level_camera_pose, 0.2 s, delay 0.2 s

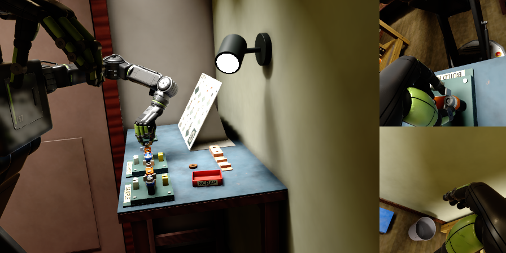R -190 43 473, -1 100 0, 100 1 -7, 96, tips 15 -12 123, 21 106 124, 4 106 125, -13 107 122, -28 104 102. L -194 377 1234, 0 100 0, 84 1 55, 10, tips 15 -29 124, 15 -64 125, 6 -43 74, -10 -40 66, -21 -39 59. Base. Camera 459, -2 26 97, 100 8 0
R452511368499600500600501493096t500500500i500500500m500500500r500500500l500500500 L451594559500600500584501555010t500500500i500500500m500500500r500500500l500500500 B500500500

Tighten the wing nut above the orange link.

L452594559500600500599500516000t500496499i501504499m500500496r500500496l501500497
